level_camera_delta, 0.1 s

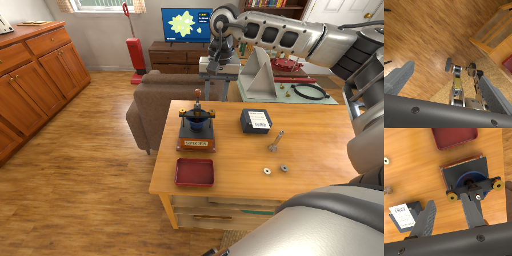R 78 280 419, 1 100 0, -99 1 11, 43. L -426 123 127, 0 100 0, 89 0 45, 110. Base. Head -27 46. Camera 550, 0 72 70, 100 0 0

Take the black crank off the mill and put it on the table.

R456515527501495501500 L500500500500500500500 B500500500
